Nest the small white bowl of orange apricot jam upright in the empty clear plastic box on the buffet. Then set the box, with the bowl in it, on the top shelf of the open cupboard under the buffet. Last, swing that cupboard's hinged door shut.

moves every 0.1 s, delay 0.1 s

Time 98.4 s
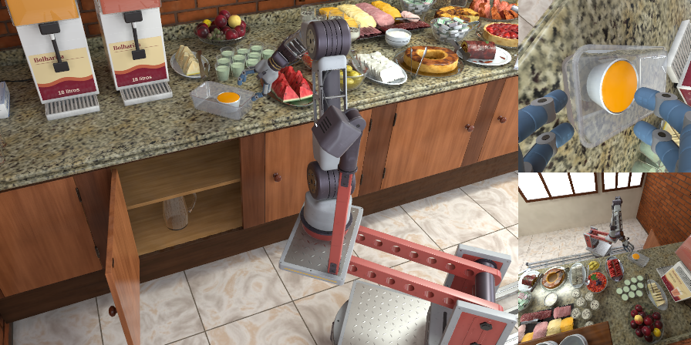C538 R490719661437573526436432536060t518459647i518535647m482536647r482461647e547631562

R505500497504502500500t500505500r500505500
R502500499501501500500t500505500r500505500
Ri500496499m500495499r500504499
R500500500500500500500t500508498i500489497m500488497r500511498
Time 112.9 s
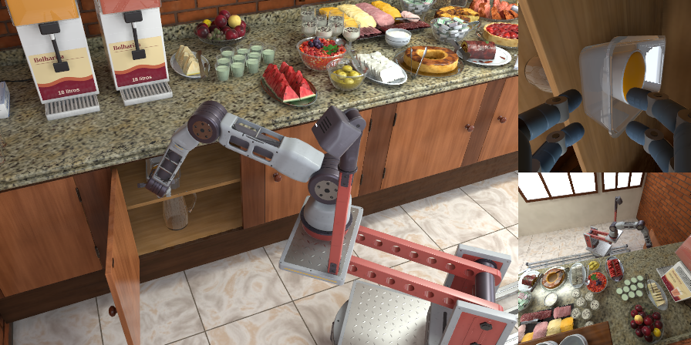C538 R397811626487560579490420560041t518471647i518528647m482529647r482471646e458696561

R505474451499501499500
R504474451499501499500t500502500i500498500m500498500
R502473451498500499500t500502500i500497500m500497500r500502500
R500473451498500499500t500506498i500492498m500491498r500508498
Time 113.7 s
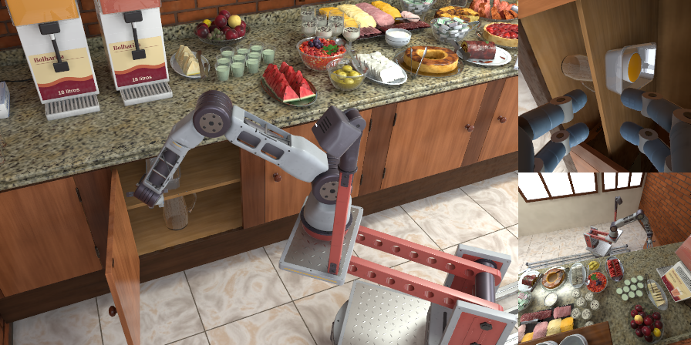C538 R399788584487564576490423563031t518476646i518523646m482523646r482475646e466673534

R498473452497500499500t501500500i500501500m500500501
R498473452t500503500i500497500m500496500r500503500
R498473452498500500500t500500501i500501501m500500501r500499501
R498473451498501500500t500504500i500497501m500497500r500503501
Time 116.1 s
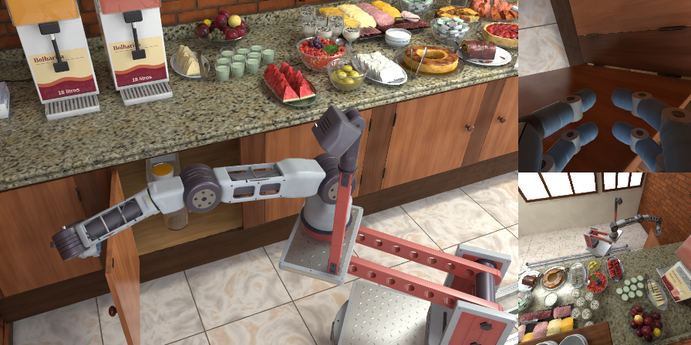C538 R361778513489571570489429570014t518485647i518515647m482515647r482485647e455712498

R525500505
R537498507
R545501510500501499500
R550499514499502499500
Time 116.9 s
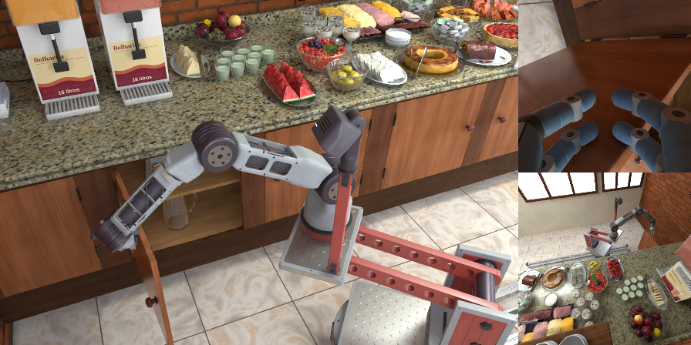C538 R391778521489571570490429570014t518485647i518515647m482515647r482485647e469677502

R543503526
R540506529500501498500
R538507530500500498500
R536508532500500498500
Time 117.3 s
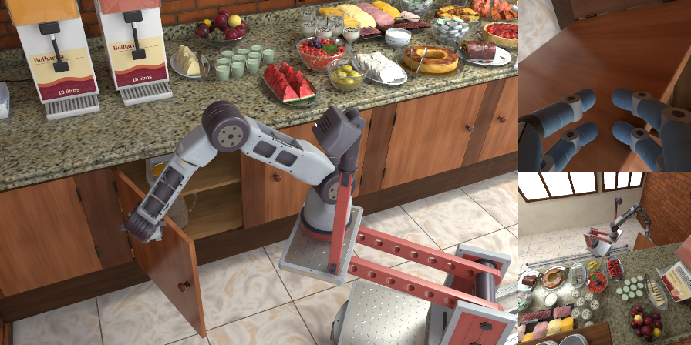C538 R409780532491571570490429570014t518485647i518515647m482515647r482485647e476665507

R534507535500500498500
R532508537
R530508538500500498500
R527508540
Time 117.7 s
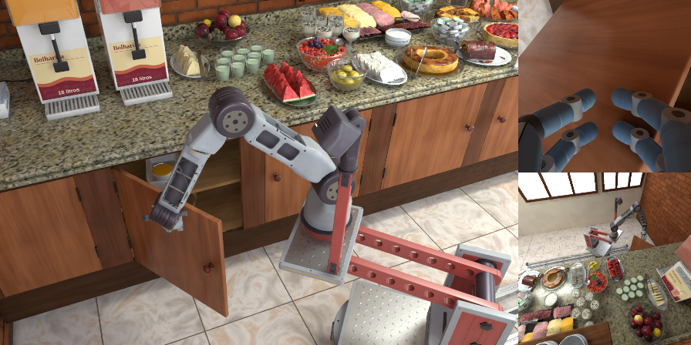C538 R425783546492571570488429570014t518485647i518515647m482515647r482485647e480659514

R524508542500500498500
R522507543
R519507544
R516508545500500499500
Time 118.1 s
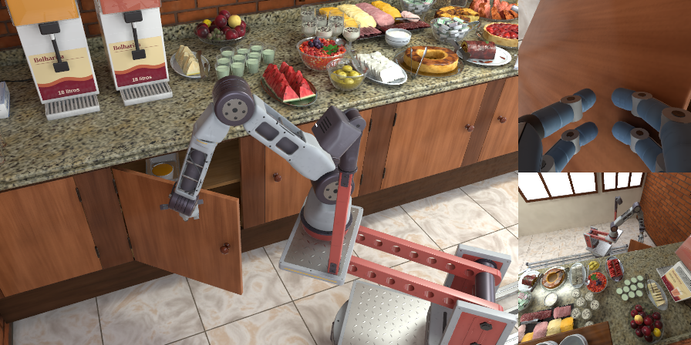C538 R436786564494571570486430570014t518485647i518515647m482515646r482485647e480656524

R514508546500500498500
R511508547501500498500
R508508547
R505508548500500499500
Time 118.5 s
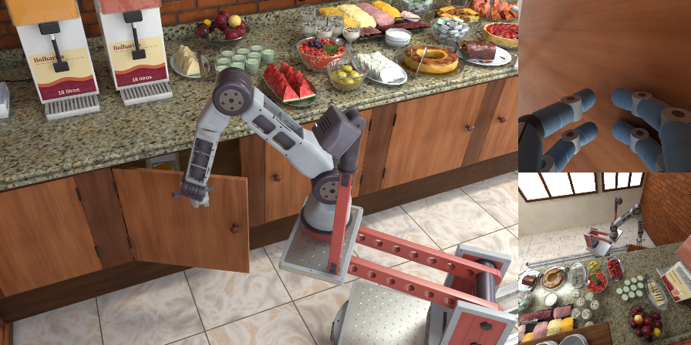C538 R442790584496571570484430570014t518485647i518515647m482515646r482485647e479657538

R503507547500500498500
R500505545
R497503541
R496501536500500499500
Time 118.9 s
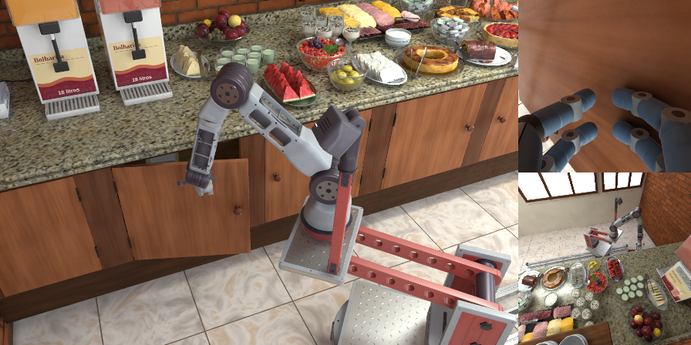C538 R444793605497571570483430570014t518485647i518515647m482515646r482485647e479660552

R495501531
R495500526
R495500522
R495499518501500499500
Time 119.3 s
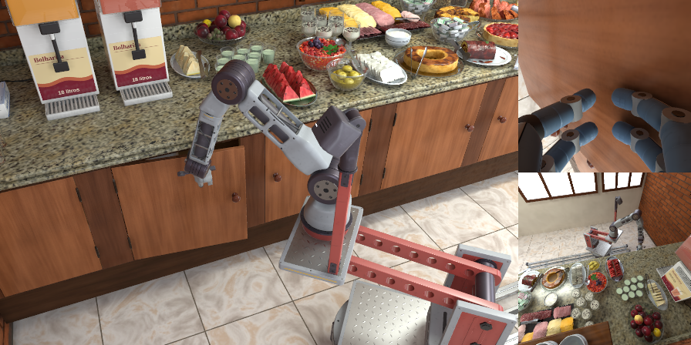C538 R442793619498571570482431570014t518485647i518515647m482515646r482485647e479662561

R495500516
R495500515
R496500513
R497500508
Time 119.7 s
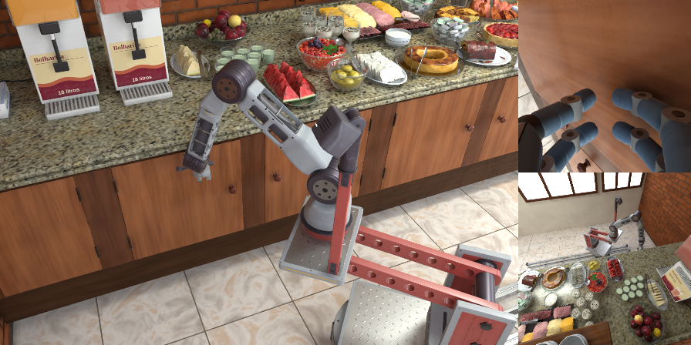C538 R440793627499571571481430569014t518485647i518515647m482515646r482485647e479664565

hold
hold
Ri500503501
R500500498
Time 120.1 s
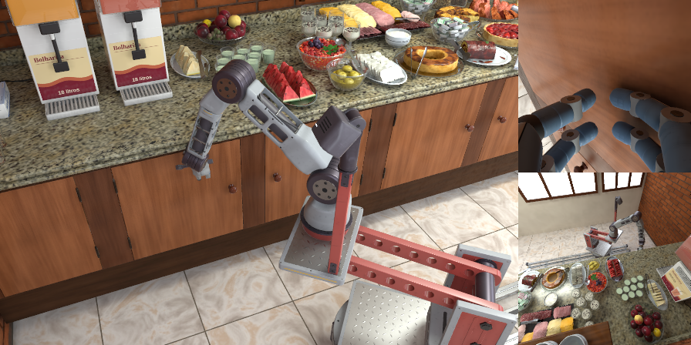C538 R440793628499570571482430569012t518485647i518513646m482515646r482485647e479664566

R501495490i500504501
R503489480t500499500i500505501m500502500r500498500
R504483469t500495500i500505500m500505500r500495500
R505480462t500499500i500501500m500502500r500498500
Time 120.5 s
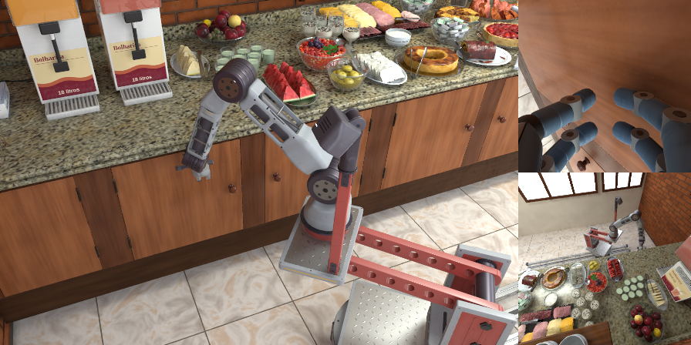C538 R440790623499570571482430569017t518484647i518517647m482516646r482484647e480662563

R505479461t500496500i500503500m500504500r500496500
R505481464t500499500i500501500m500501500r500499500
R504485471t500495500i500504500m500505500r500495500
R502490480t500493500i500507500m500507500r500493500
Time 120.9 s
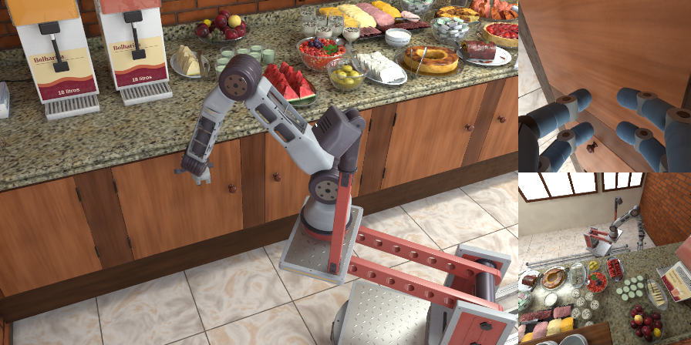C538 R442781606498570571481430569023t518480647i518520647m482519647r482481647e485654552

R501495490t500490500i500510500m500510500r500490500
Rt500489500i500512500m500512500r500488500
Rt500489500i500512500m500512500r500488500
Rt500489500i500512500m500512500r500488500
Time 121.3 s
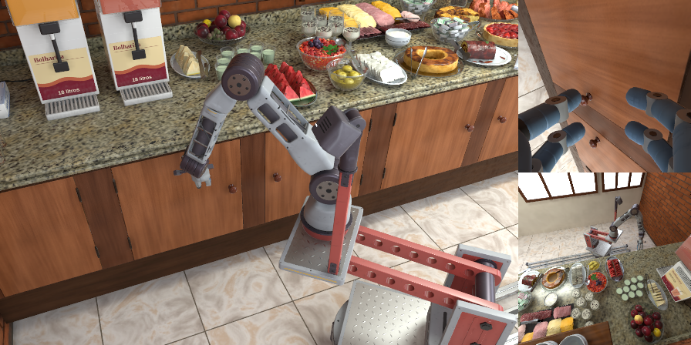C538 R443779602499571571481430569045t518469647i518530647m482530647r482470647e487651548

Rt500489500i500512500m500512500r500488500
Rt500488500i500512500m500512500r500488500
Rt500488500i500512500m500513500r500488500
Rt500488500i500512500m500513500r500488500
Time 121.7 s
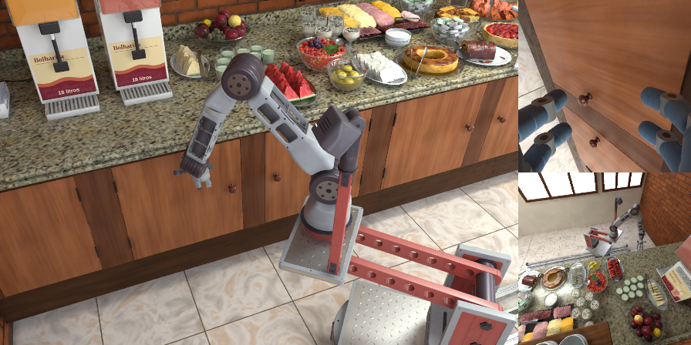C538 R443779602499571571481430569072t518455647i518544647m482544647r482456647e487652548

Rt500489500i500512500m500512500r500488500
Rt500488500i500512500m500512500r500488500
Rt500487499i500512499m500512499r500488499
Rt500489499i500512499m500512499r500488499
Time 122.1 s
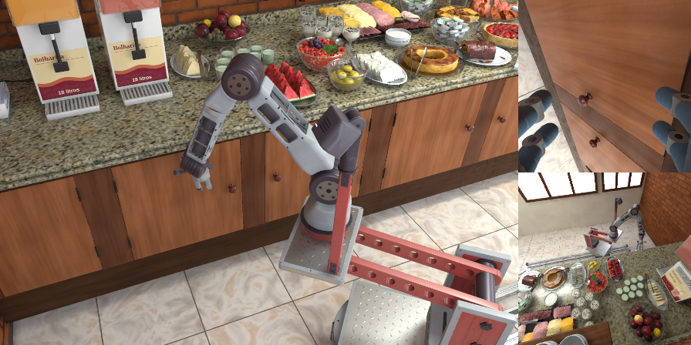C538 R443779602499571571481430569101t518441647i518558648m482558647r482442647e487652548

Rt500490500i500512500m500512500r500488500
Ri500511500m500510500r500489500
hold
Rt500497500
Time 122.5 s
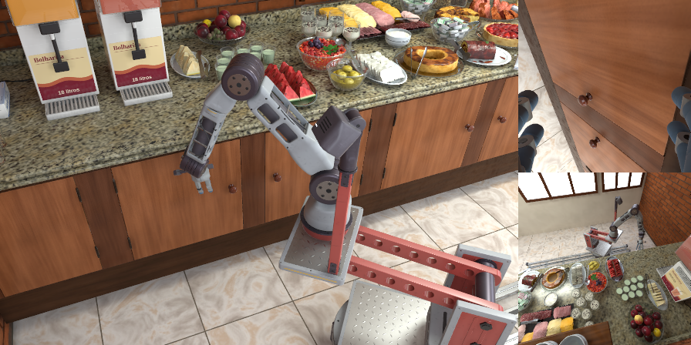C538 R443779602499571571481430569126t519429647i518573647m482573646r482427647e487652548

hold
hold
Rt500499500
hold
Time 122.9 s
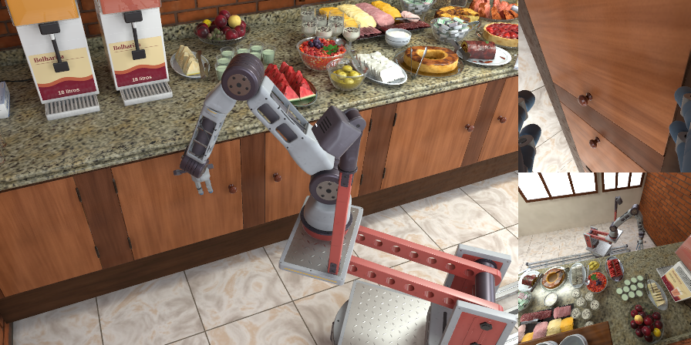C538 R443779602499571571481430569126t519426647i518574647m482574646r482426647e487652548

hold
hold
hold
hold
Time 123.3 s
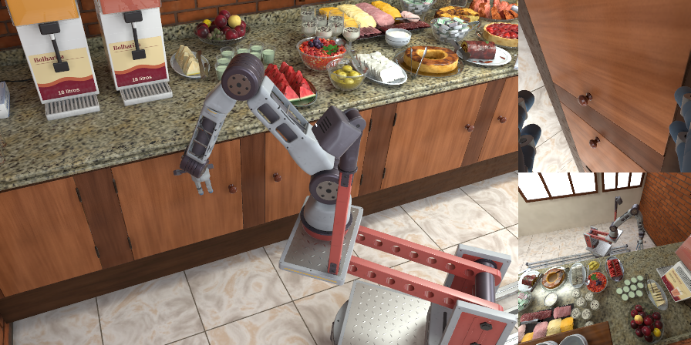C538 R443779602499571571481430569126t519426647i518574647m482574646r482426647e487652548

done
